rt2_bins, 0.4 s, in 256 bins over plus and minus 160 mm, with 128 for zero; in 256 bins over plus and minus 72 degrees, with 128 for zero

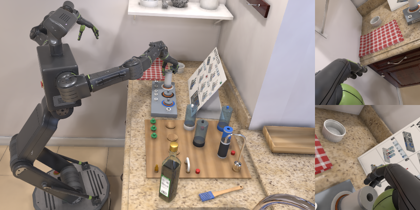R 675 25 132, 0 -1 -100, 99 16 0, 59, tips 15 10 125, 23 83 126, 6 84 126, -10 40 65, -21 39 58. L 260 404 251, 0 -1 -100, -100 0 0, 96, tips 15 12 123, 21 -106 124, 4 -106 125, -13 -107 122, -28 -104 102. Base. Camera -95 -1439 1022, 36 74 -57, 92 -39 7

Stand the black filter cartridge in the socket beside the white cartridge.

0 128 128 151 128 128 128 98 128 128 128 128 128 128 128 128 128 128 128 128 128 128 129 128 128 128 128 128 128 0 128 128 128 128 128 128 128 128 128 128 128 128 128 128 128 128 128 128
